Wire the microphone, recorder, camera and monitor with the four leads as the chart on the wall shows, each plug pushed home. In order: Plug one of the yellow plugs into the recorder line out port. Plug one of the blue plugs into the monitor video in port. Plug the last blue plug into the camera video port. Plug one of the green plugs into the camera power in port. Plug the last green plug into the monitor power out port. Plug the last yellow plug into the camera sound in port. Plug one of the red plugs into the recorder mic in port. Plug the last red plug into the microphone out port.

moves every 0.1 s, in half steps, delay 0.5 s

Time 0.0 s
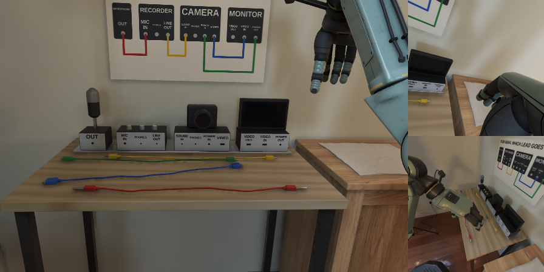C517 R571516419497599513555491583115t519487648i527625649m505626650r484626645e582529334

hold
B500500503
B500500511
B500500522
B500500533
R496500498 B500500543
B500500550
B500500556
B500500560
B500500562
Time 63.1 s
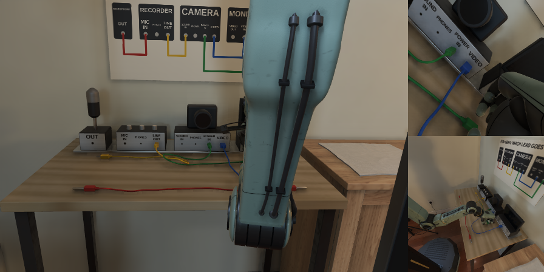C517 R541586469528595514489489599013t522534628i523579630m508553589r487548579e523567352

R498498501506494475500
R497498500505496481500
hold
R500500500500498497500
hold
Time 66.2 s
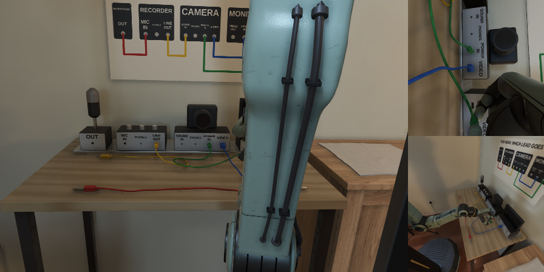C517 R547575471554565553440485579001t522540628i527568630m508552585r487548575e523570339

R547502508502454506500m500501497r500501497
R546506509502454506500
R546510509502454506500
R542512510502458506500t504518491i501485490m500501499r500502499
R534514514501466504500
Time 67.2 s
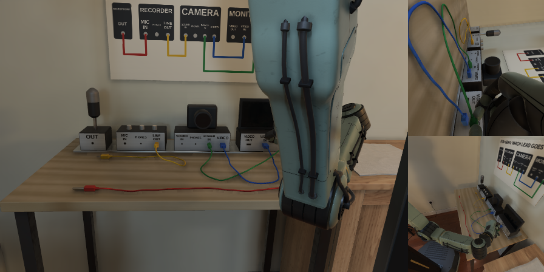C517 R567574476496563578404475515002t522540629i525567631m508554576r487551568e549559360

R503516523
R500508513499500498500
R500502503
hold
hold
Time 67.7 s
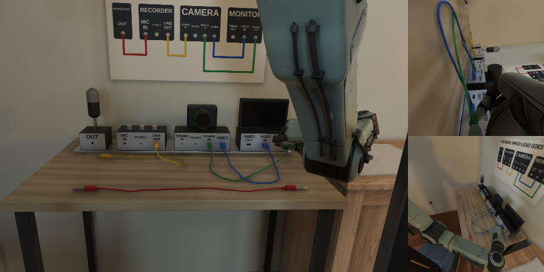C517 R572579483478561576404472495002t523540629i524567631m508554576r487552568e562544375

R497500505494494499500
R495500509492490499500
R497498512494494499500
R498500510497498500500
R500498513
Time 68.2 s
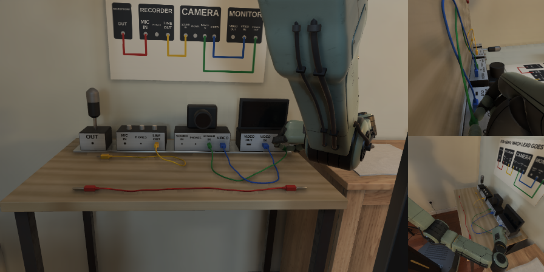C517 R572581485477562575404472494002t523540629i524567631m508554576r487552568e565540379

R503496516
R500498513
hold
R499502506
hold
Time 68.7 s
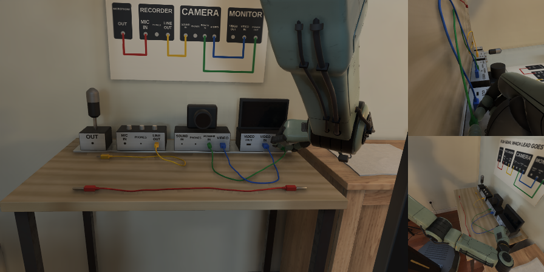C517 R571581488474565571404472491002t523540629i525567630m508554576r487552568e567532385

hold
R500502513
R498502520
R498502522
R498502520
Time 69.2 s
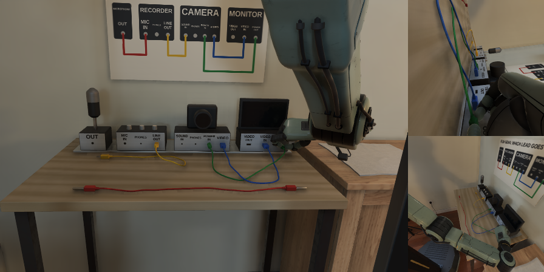C517 R571581489474565571404472491002t524540629i525567630m508554576r487552568e568531386

Rt500518491i503485492
R497502515
hold
hold
R496502508
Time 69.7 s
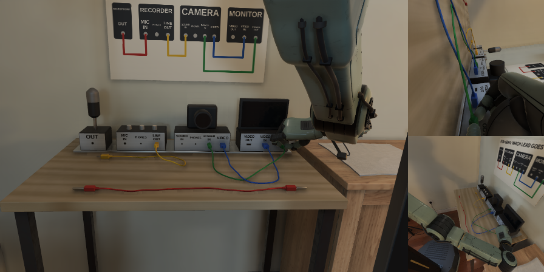C517 R571581491474565571405472490002t525540628i525568630m508554576r487552568e569527389

R498502501
R497502497
R496502495i503484491
hold
hold
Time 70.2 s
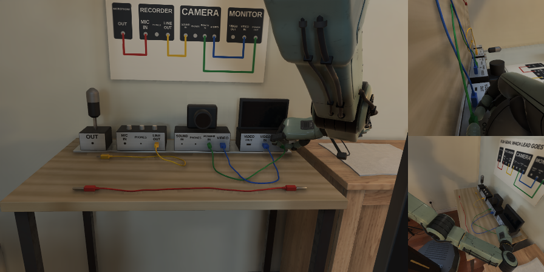C517 R571581491474565571404472491002t526540628i525568630m508554576r487552568e569525390

Rt500513494i502487493
Rt500505498i501495498
Rt500499500i500501500
R499500498
Rt500499500
Rt500499500i500501500
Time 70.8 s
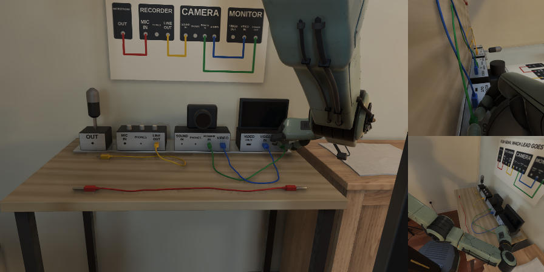C517 R571581490474565572404472491004t524539629i524568631m508554576r487552568e568529388

Rt500497500i499503500
Rt500494500i499509499m500499504r500499503
Rt499495500i499507499m500498508r500499506
Rt499499500m500498509r500499506
R499496498t499502500m500499508r500499507
R501480492498502501500t499503500m500500506r500499505
R503464485498504504500r500498505
R499460480497508505500m500501503
R490462478495512509500
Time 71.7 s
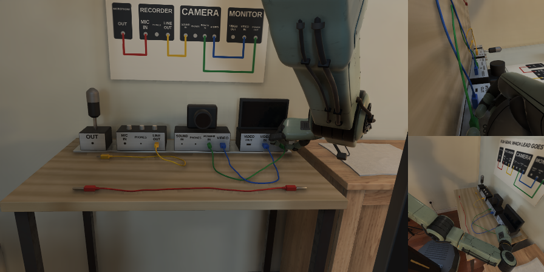C517 R571581490474565571404472491013t524533629i524576630m508553579r487551570e568529388

R482466474492516512500
R480468472491518515500
R476470473491518515500
R459476474490520516500
R439482475488524517500
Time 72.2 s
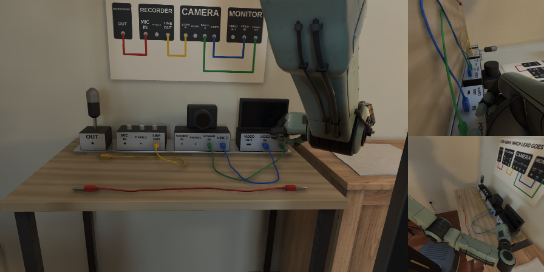C517 R571574487476566571405469496010t522535629i523577630m508552589r487548579e564539381

R429486475488526520500
R416486475488528523500
R408488474485530523500
R399490473483532524500
R390490475484534525500
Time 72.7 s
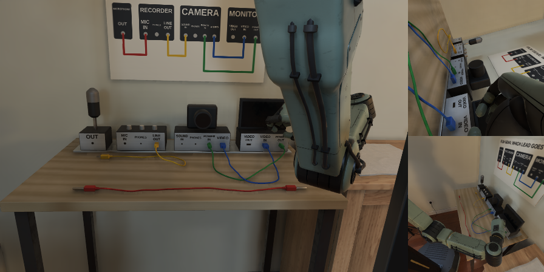C517 R564566480479570569410459514010t522536629i523577630m508553590r487548579e557550371

R389492476484534525500
R393494478484534525500
R399496483484532525500
R406498485485530523500
R409498486486528521500
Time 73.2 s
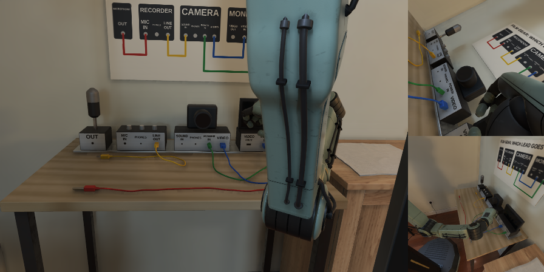C517 R541563473484576563428447545010t522536629i523577630m508553590r487548579e539564355

R410498487486528521500
R412500489488528520500
R413502490488526520500
R414504492485526520500
R415504494485526520500
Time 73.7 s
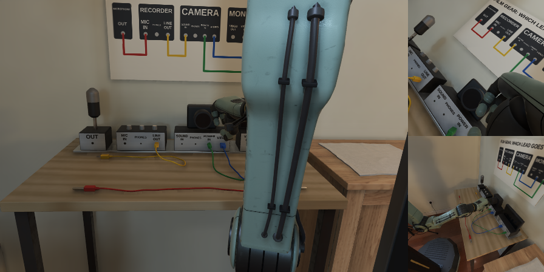C517 R513562468485582555460444572010t522536629i523577630m508553590r487548579e524570341

R411506495486528521500
R405510494485530523500
R399510496483532521500
R393516498480534523500
R388520500480536526500
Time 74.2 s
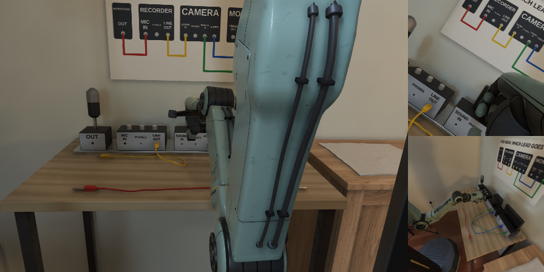C517 R488563465482586548491450586010t522536629i523577630m508553590r487548579e517571338

R387526503480536526500
R390530504482534525500
R397536506483532524500
R409542509483528521500
R429544511487522516500
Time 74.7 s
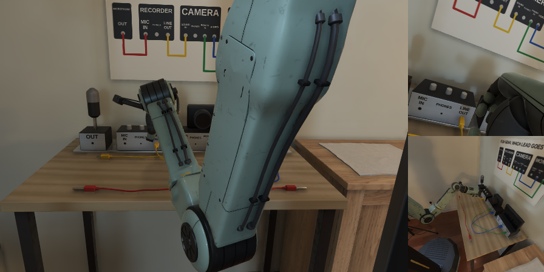C517 R461566463477588541527465590010t522536629i523577630m508553590r487548579e506568345

R452546510492516512500
R473540508495508507500
R488530507498502504500
R495516504
hold
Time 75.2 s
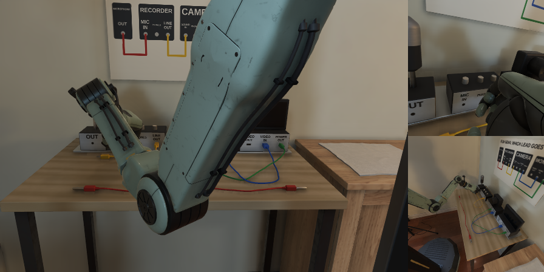C517 R430577465468588534562492578010t522536629i523577630m508553590r487548579e485557359

R502500499500500500500
hold
R498500501t500497500i500502500
R492506512500502500500t500494500i499505500
R486514521
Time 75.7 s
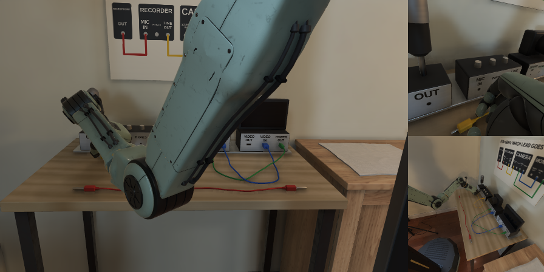C517 R424585467466588534566497575010t522536629i523577630m508553590r487548579e482556360

R485520520499502498500t500497500
R490522513
R495518507
R498514501
R500508500
hold
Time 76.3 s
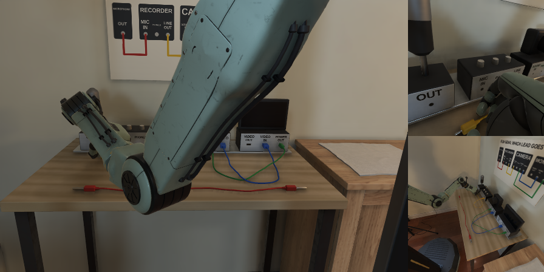C517 R422586469466588534567497574017t522531629i523581630m508553590r487548579e481554362

hold
Rt499503500i500497500
Rt500505500i501495500
hold
Ri501495500
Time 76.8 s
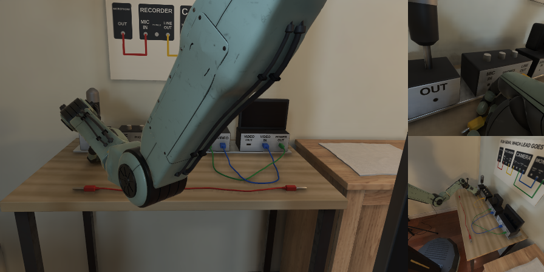C517 R421591471467588534568497574018t523530628i523582630m508553590r487548579e479553364

Rt500499500i500499500
Rt500503498i501496498m500500497r500500498
Rt500508497i501491496m500499496r500500496
Rt500507498i501493497
Rt500504500i500496500m500500496r500500496
Rt500503500i500498500m500500496r500500497
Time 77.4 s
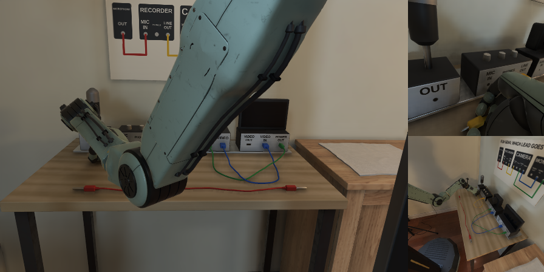C517 R421591471467588534568497574013t523534629i524578631m508553590r487548579e479553364

Rt500502500m500500496r500500497
Rm500500496r500501497
Rt500503500i501497500m500500496r500501497
Rt500503499m500500496r500501497
Rm500500497r500501497
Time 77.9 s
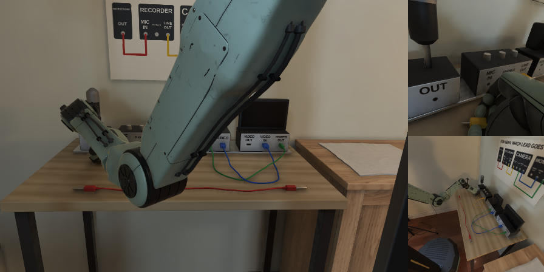C517 R421591471467588534568497574004t523539627i524572629m508552585r487548574e479553364

Rt500504499i500496499m500501498
Rm500501498r500501498
Rm500502499r499502499
Rt500504499i501496499m500501499
hold
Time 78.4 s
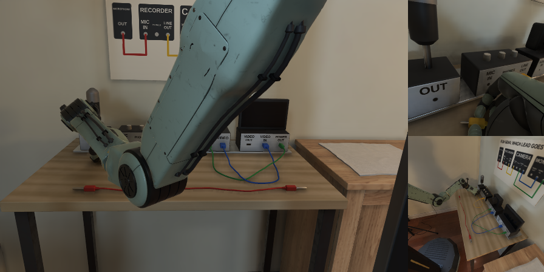C517 R421591471467588534568497574003t523540628i525571630m508552578r487550570e479553364

R502498499t500505498i501495498
R504478489500502500500t500508497i501492497
R512452477500506500500
R532436457500514500500t500509496i501491496
R552432437500524500500t501511495i502490495
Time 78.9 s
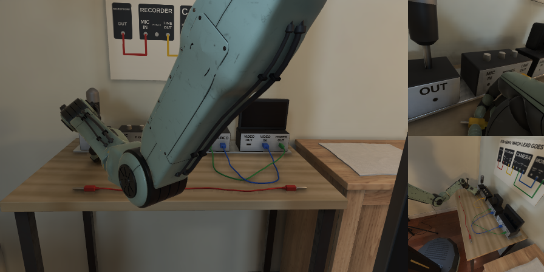C517 R421591471467588534568497574003t523540628i525570630m508554576r486552567e479553364

R572442430500532500500t501513494i502488494
R583454431500536500500t501514493i503487493
R596468444499538498500t501516492i503485491
R608480462499540498500t501517491i503484490
R615492490499540498500
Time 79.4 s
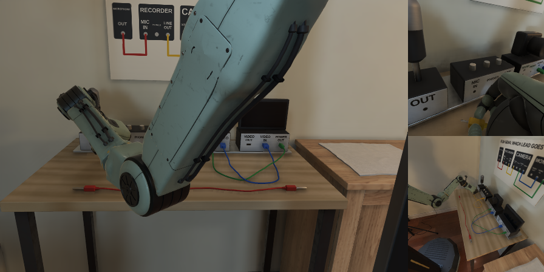C517 R426580464470588536573497568002t523541628i524569631m508554576r486552568e481555361

R615504515499540498500
R608516542499540498500t501517491
R596524562499540498500
R579530575499536498500
R562534581499530498500
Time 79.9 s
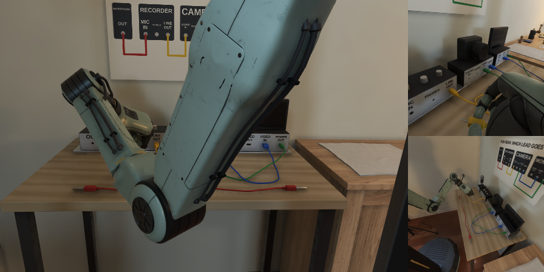C517 R452570450483587545592498539001t523542629i527569631m508554576r486552568e487561353

R544534575499522498500
R526532564502516499500
R512526550
R505518535500502500500
R502510519
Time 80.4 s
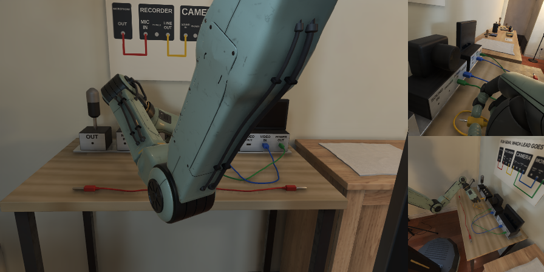C517 R479576464499588547600498506001t523542629i530569631m508554576r486552568e492559362

hold
Rt501515493i498487493r500500499
Rt500510495i496491495m500501499
Rt500508496i496492496m500500499
hold
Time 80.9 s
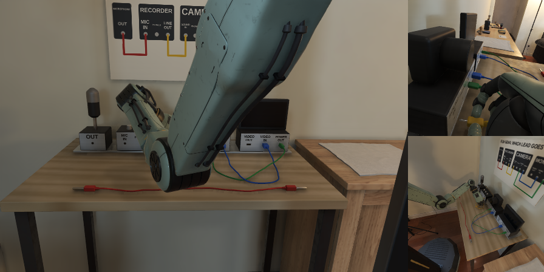C517 R484583478505588547600497495001t523542629i530569631m508554576r486552568e491551374

hold
hold
R498498504
R498496507502498499500
R498496510
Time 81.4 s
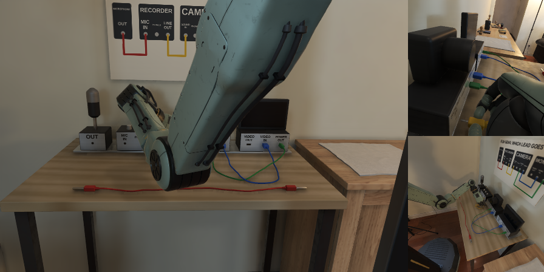C517 R484584479504588547600497496002t523541629i524569631m508554575r486552567e491551374

R499498511500500500500
R500498513
R500500516
R499500511
Rt501511495i502489495m500500501r500500501
Rt501512494i502488493
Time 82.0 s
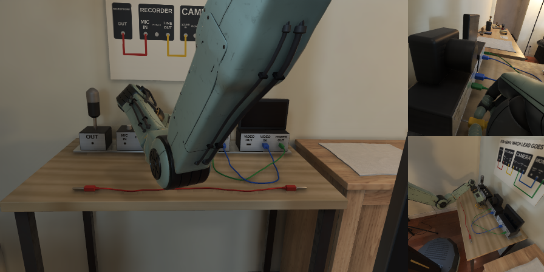C517 R484583480504588547600497497001t523541629i524569631m508554575r486552567e490550375

Rt502514493i503486492
Rt502517492i503484491
R500500503t502518491i504482490
hold
R498500507
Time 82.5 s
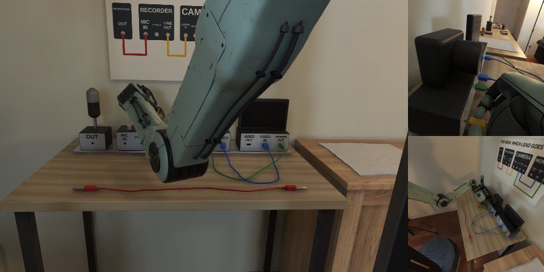C517 R484583483504588547600497496001t522541629i524569631m508554575r486552567e490548377

R499502506t503516491i503483490
R499500511t503517491
R499502518t503518490i504482489
R497500525
R497500525
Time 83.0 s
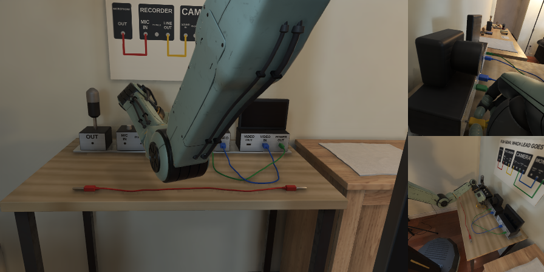C517 R484583483504588547600497496001t521542629i524569632m508554576r486552568e490548378

hold
hold
R498500507
R500500500
R500500497
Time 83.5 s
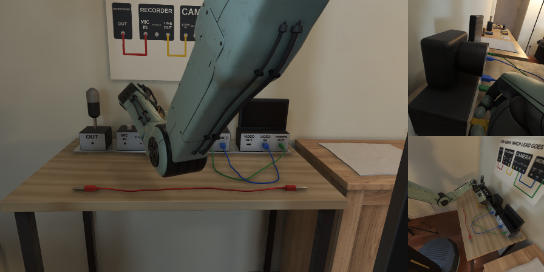C517 R484583485505588547600497496000t519542628i524570632m508554576r486552568e489547380

R499500496
Rt505516492i504483490
R500502497t504512495i503487493m500500499r500500499
hold
Rt503511495i502488493
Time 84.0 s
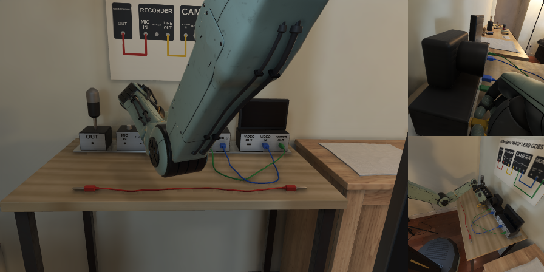C517 R484583485504588548600497496000t519542628i524570632m508554576r486552568e489547380

Rt502509496i501491495
hold
Rt502508497i502492496
Rt500503499i500497499
Rt500499500i499500500
